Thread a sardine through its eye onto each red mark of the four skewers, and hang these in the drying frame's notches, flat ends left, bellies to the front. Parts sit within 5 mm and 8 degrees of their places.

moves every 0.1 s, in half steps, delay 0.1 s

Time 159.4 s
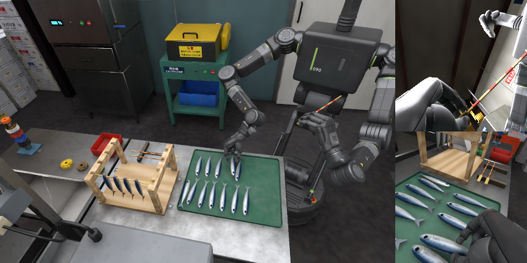C543 R531709420510590457402515509008t515530624i515561626m507544565r491541558l479541552e531655514 L588640403451517586491597476000t516460623i521445625m504449625r488452621l472451609e661668405

R595446522495466450500t502515496i502486495m500501498r499501499l500501499
R601448525494464448500t503517495i503484494r499501499e485478544
R605446527494464446500t502519494i503482493e486478542
R606444529492464447500t503521493i504480492r500501499
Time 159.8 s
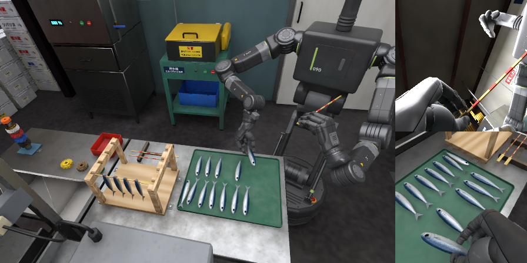C543 R552699424548578460413547486007t516530624i516560625m507545563r490542557l478542551e528651523 L588640403451517586491597476000t516460623i521445625m504449625r488452621l472451609e661668405

R608444531490464447500t502523492i504479492
R606446533490464449500r500501499
R606446535490464449500t502522492i502479491
R609444537490462447500
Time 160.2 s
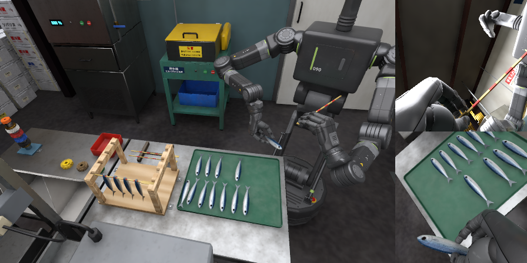C543 R574687431580553472440571464006t515531624i519561626m507545563r490543556l478542551e528650529 L588640403451517586491597476000t516460623i521445625m504449625r488452621l472451609e661667405

R607444539490464447500
R607444539490464447500
R605446539490464447500t504521493i501478491 Li499510497m500505498
R605446541488464445500
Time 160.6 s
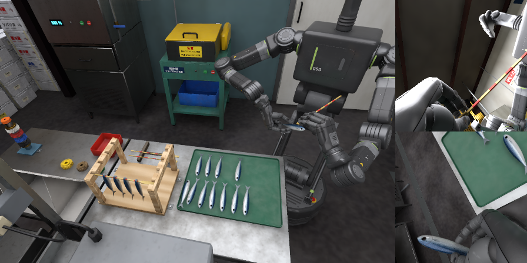C543 R595675439598520491478583448006t515531624i517560625m507545563r490543556l478542551e530655531 L588640403451517586491597476000t516460623i521445625m504449625r488452621l472451609e661667405

R603446541488466445500
R601446543488466447500
R595446544488468449500
R587448539491470451500
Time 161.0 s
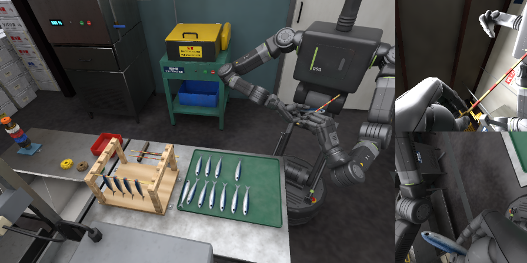C543 R615664448598484514521578441007t517531624i515560625m507545563r490543556l478542551e535665529 L588640403451517586491597476000t516460624i521445626m503449625r488452621l472451609e661667405

R575450528491474457500e535548470
R557454508493480469500
R537458492496488480500
R520462480t502515495i503486495m500501499
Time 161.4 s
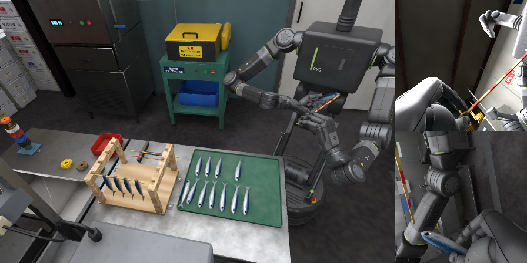C543 R626654450589463528546567442007t517531624i515560625m507545563r490543556l478542551e541673522 L588640403451517586491597476000t516460624i521445626m503449625r488452621l472451609e661668405

R510468477t501509497i501491497l500500499
R504478479 Lr500501500
R503486488
hold
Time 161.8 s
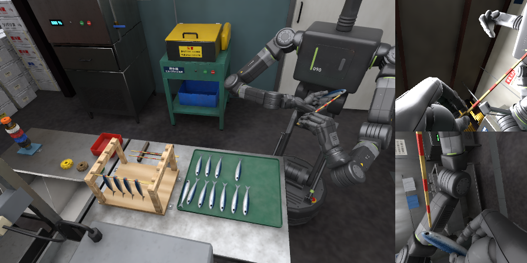C543 R627649446588463529547567443008t517530624i515561625m507546562r490543556l478542550e542672516 L588640402451517586491597476000t516460623i521445626m503449625r487452621l472451609e661668405

R502496500
hold
hold
R502502498
R502508496
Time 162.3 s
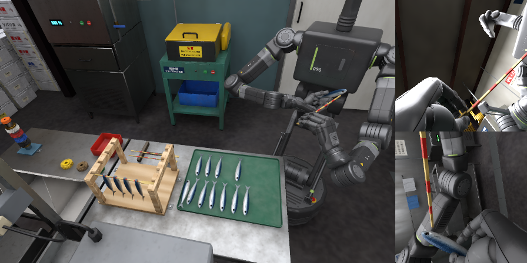C543 R627649446588463529547567442008t517530624i515561625m507546562r490543556l478542550e542672516 L588640403451517586491597476000t516460623i521445626m503449625r487452621l472451609e661668405

R502510496
R502510496
R502508496
R500506496
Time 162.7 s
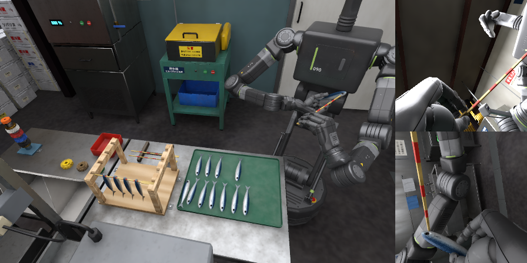C543 R627651445588463529547567443008t517530624i515561625m507546562r490543556l478542550e542673516 L588640402451517586491597476000t516460623i521445626m503449625r487452621l472451609e661668405

R496502496t500510498
R491500495
R489498493
R491498493
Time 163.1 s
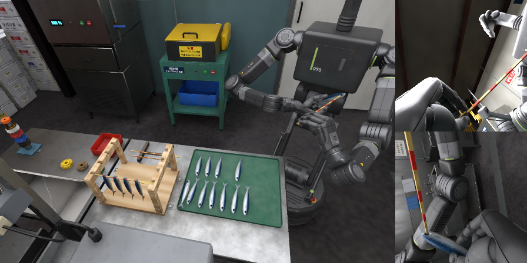C543 R626652443588463529547567443008t516530624i515561625m507546562r490543556l478542550e542673515 L588640403451517586491597476000t516460623i521445626m503449625r487452621l472451609e661668405

R496498496
hold
hold
R498498498
R491498493
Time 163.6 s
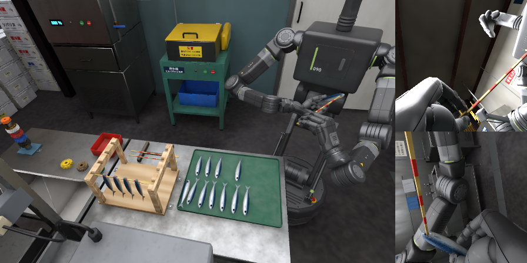C543 R625652443588463529547567443008t516530624i515561625m507546562r490543556l478542550e542672515 L588640403451517586491597476000t516460623i521445626m503449625r487452621l472451609e661668405

R480498486
R474500481498500500500
R465500476t499510497i502490497
R459498470498500502500
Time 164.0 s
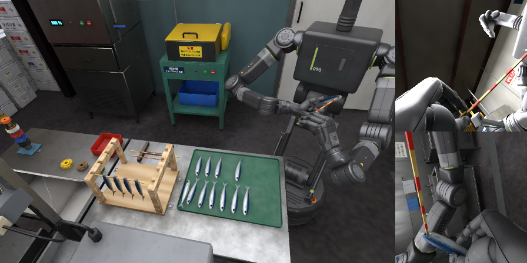C543 R619652439588463529547567442008t516530624i515561625m507546562r490543556l478542550e542672513 L588640402451517586491597476000t516460623i521445626m503449625r487452621l472451609e661668405

R454498467
R454498467
R454500467500502500500
R452500467498502502500 Lt499487495i500511496m501505497
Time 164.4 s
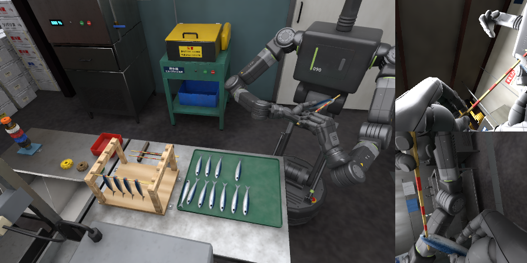C543 R609652432589464529546567442008t515530624i516561626m507546562r490543556l478542550e542670509 L588640402451517586491597476000t516460623i521445626m503449625r487452621l472451609e661668405

R454498469
R454498469
R454500467
R454500467498502502500 Lt499485494
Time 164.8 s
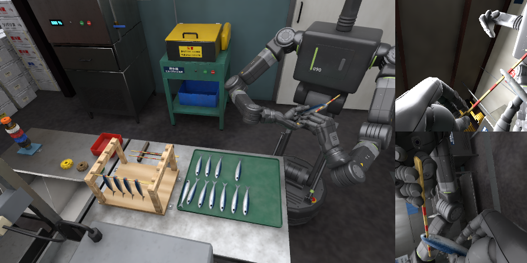C543 R600653425589465529545567441008t515530624i516561626m507546562r490543556l478542550e541667505 L588640402451517586491597476000t516461624i522446626m504449625r487452621l472451609e661668405

R454498467 Lt498486495i498510496
R454498469
R459498472
R467498475
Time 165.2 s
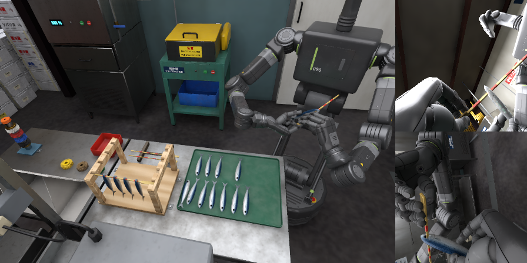C543 R590653419590466528544567440008t515530624i516561626m507546562r490543556l478542550e542664499 L588640402451517586491597476000t515461624i521445626m504449625r487452621l472451609e661668405

R478498482498502502500t502510497i501490497
R487498489
hold
hold
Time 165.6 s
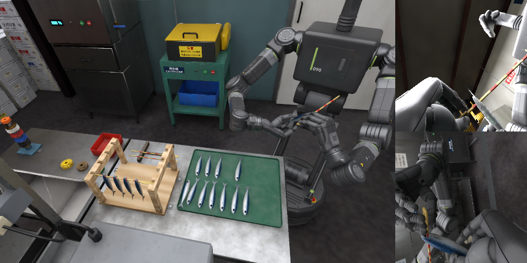C543 R586653416590467528543567439008t516530624i515561625m507546562r490543556l478542550e542662496 L588640402451517586491597476000t515461624i521446626m504449625r487452621l472451609e661668405

hold
R500498500
R496498498
R498498498
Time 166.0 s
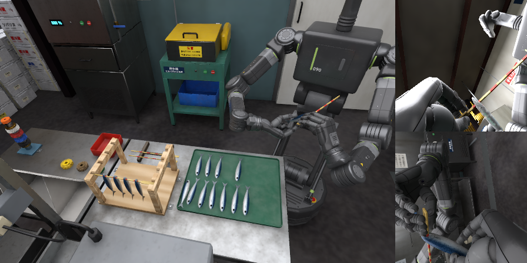C543 R586653416590467528543567439008t516530624i515561625m507546562r490543556l478542550e542662496 L588640402451517586491597476000t515461624i521446626m504449625r487452621l472451609e661668405

Rt500507498i501492498
Rt500503499i500497499
R502500502t500499500i500501500
R502506502t500499500i500501500e498496498
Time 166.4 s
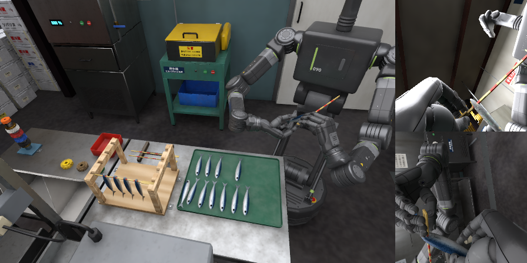C543 R586653416590467528543567439010t516529624i515562626m507546562r490543556l478542550e542662496 L588640402451517586491597476000t515461624i521446626m504449625r487452621l472451609e661668405

R502516502t500498500i500502500
R500530502t500498500i500502500
R502548502t500496500i500506500m500500502r500499502l500499501
R502564502t500497500m500497504r500497503l501497503
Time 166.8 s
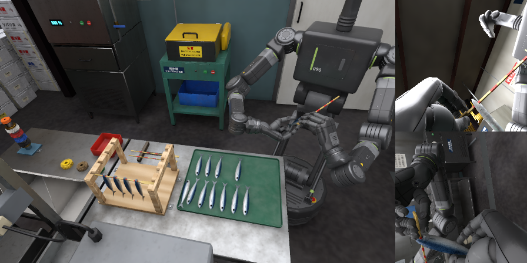C543 R586659416590467528543567439014t516527624i515565626m507546562r490542556l478542550e543664496 L588640403451517586491597476000t515461624i521446626m504449625r487452621l472451609e661668405

R498570500502500502500m499499506r500500505l500499504 Lt500486495
R486570502503506510500m499500506r500499504l501498504
R472560501504512518500m500500506r500500507l501499505
R452548503507518529500m500500502r500499505l501499504
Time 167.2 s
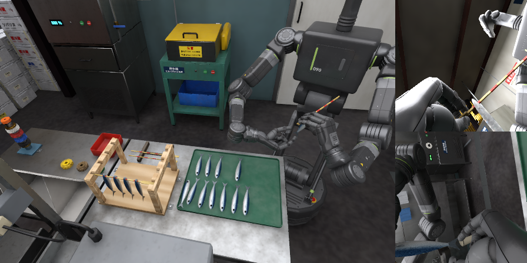C543 R583673416593471524537570439017t515525624i515569626m506544570r490541562l479539556e544666497 L588640402451517586491597476000t516461624i521446626m504449625r487452621l472451609e661668405

R438538503510524539500m500500502r500500504l500500503
R424530502513530545500m500500502
R420528503513532549500m500499503r500500501l500500501e455456545
R420526503511532549500m500500502e458454543
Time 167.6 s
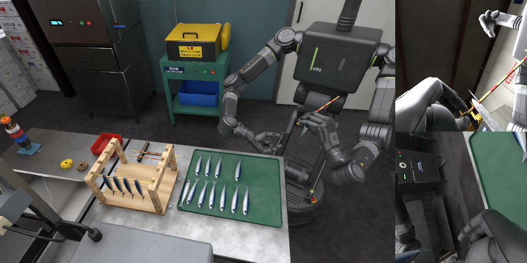C543 R569682415600498504504581442017t515525624i515569626m506543572r490540566l478539559e537660505 L588640403451517586491597476000t516461624i521446626m504449625r487452621l472451609e661668405

R420524503512532551500m500500502
R420528503514534551500
R420526505514534551500
R422526506511534549500
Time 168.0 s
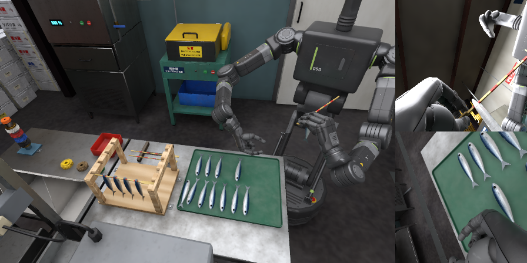C543 R552689415593532484464581453017t515525624i515569626m506543574r490540566l478539559e530652513 L588640403451517586491597476000t516461624i521446626m504449625r487452621l472451609e661667405

R422526506509532549500
R422528506509534549500
R422528508510534551500
R425528510509534549500
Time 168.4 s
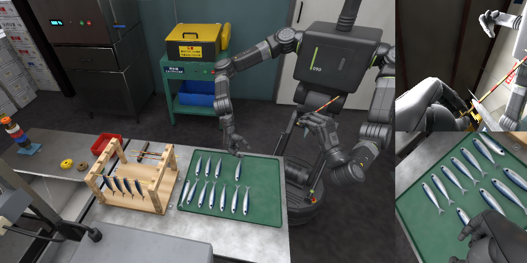C543 R535696416571562468430565471017t515525624i515569626m506543574r490540566l478539559e527647518 L588640403451517586491597476000t516461624i521446626m504449625r487452621l472451609e661667405

R425528510507534549500
R425530512508534551500
R425530514506534552500
R427532516506534552500e503504490
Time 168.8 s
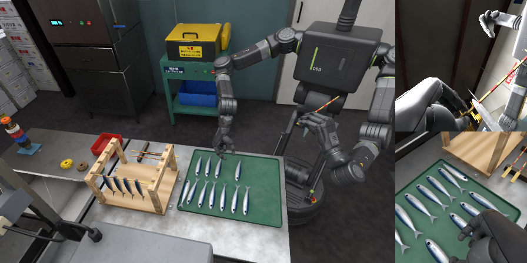C543 R518703418538583459408538493017t515525624i515569626m506543574r490540566l478539559e527646519 L588640403451517586491597476000t516461624i521446626m504449625r487452621l472451609e661667405

R429532518505534550500
R437526517505530546500
R447524516504526540500
R463516512501518530500
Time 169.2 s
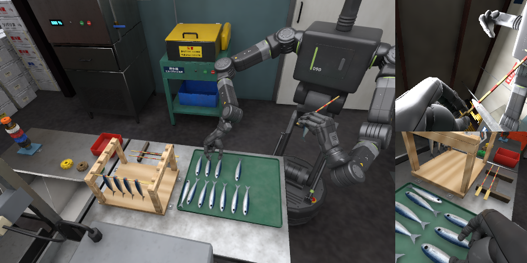C543 R504709422502591458401508513017t515525624i515569626m506543574r490540566l478539559e528649516 L588640403451517586491597476000t516461624i521446626m504449625r487452621l472451609e661667405

R479510508500512518500
R492504505501506508500
hold
hold
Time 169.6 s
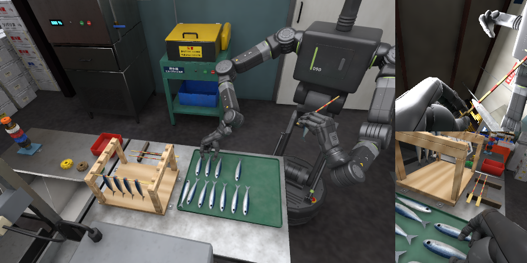C543 R500711423492591458402500519017t515525624i515569626m506543574r490540566l478539559e529650515 L588640403451517586491597476000t516461624i521446626m504449625r487452621l472451609e661667405

hold
R502506502
R502518502
R502530502
R502534502
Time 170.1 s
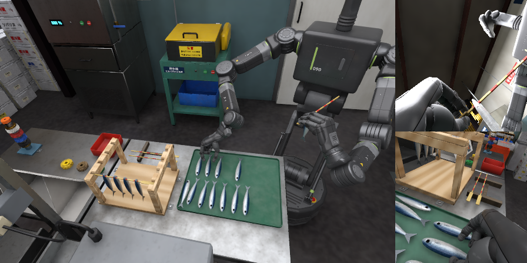C543 R500714423492591459402500519017t515525624i515569626m506543574r490540566l478539559e530652515 L588640403451517586491597476000t516461624i521446626m504449625r487452621l472451609e661667405

R502530502
R502520502t500502500i500496499
Rt500504500i500494499
Ri500494500
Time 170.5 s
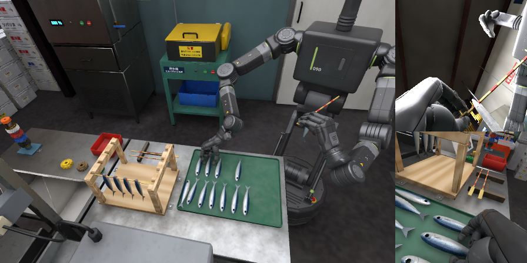C543 R500719423492591458402500519014t516526624i515567625m506543574r490540566l478539559e531654514 L588640403451517586491597476000t516461624i521446626m504449625r487452621l472451609e661667405

Rt500504500 Lm500504498
R502500500t499504500i500496500
Ri500495500e497496494
Ri500495499
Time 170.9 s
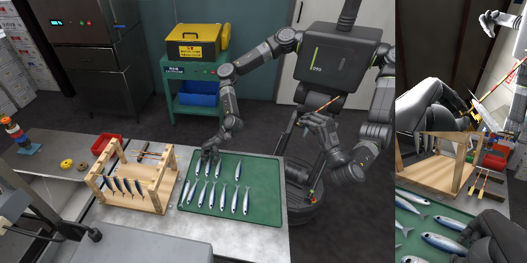C543 R500719423492591458402500519010t515529624i515563626m506543574r490540566l478539559e531654514 L588640403451517586491597476000t516461624i521446626m504449625r487452621l472451609e661668405

Rt501512497i502487496m500500497r500500498l501501499
Rt502520493i504480492r500500497l501501497
Rt502522492i504479491m500500497
Rt502523492i504479492m500500497r500500497
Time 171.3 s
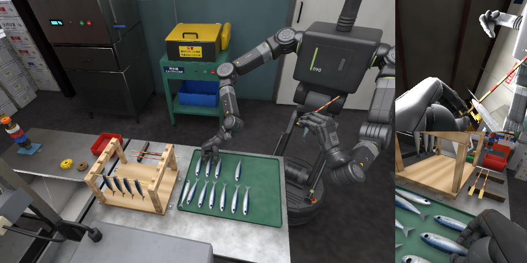C543 R500719423492591458402500519007t516530624i517560625m507543571r490540563l479540557e530653514 L588640403451517586491597476000t516461624i521446626m504449625r487452621l472451609e661668405

R502494502m500500497r500500497l500500498
R504486502m500500497l500500498
R512474503500498496500t503518494i498481492m500500497r500500497l500500498
R526462503499492490500t505510497i495488495m500500497l500501498
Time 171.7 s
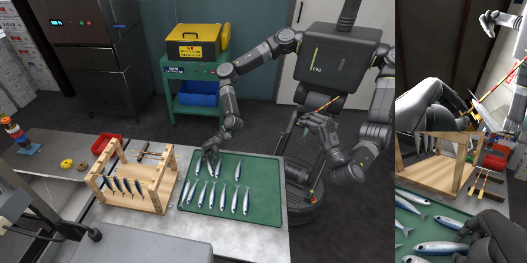C543 R501717423493591458402501518005t512532623i521560626m507544568r490540560l479540554e530652515 L588640403451517586491597476000t516461624i521446626m504449625r487452621l472451609e661668405

R551452507498486480500t507508498i496490496m500500497r500501497l500501498
R573448508497480470500i500490497m500500497l500501498
R594450512496474462500t503512497r500501498l500501498e484470540
R608454512493468456500t500514496i502488496m500501498
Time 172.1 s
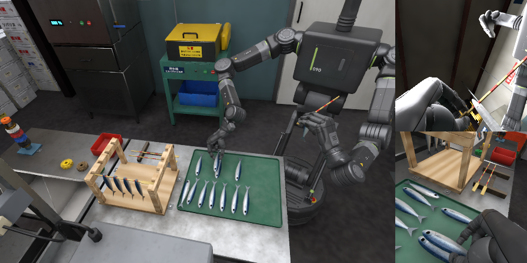C543 R514708424515589457402519506007t519530624i516561625m507544564r490541558l478541552e527648522 L588640403451517586491597476000t516461624i521446626m504449625r487452621l472451609e661668405

R616454516493466452500t499516496i502485495r499501499
R617456520493466454500t499517494i503482493m500501499
R617456522493466454500t500520493i504480492r500501499
R619456521493466454500t500522492i504478491r500501499 Lt501486495r500500501
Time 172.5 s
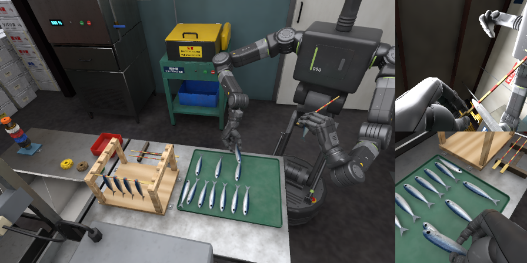C543 R538699428550576460414548483007t518531624i516561625m507545563r490542557l478542551e526645530 L588640403451517586491597476000t516461624i521446626m504449625r487452621l472451609e661668405

R617456522493466454500
R617454524491466455500
R615454526491466455500e500496514 Lr500502499
R616454528491466455500e503504506
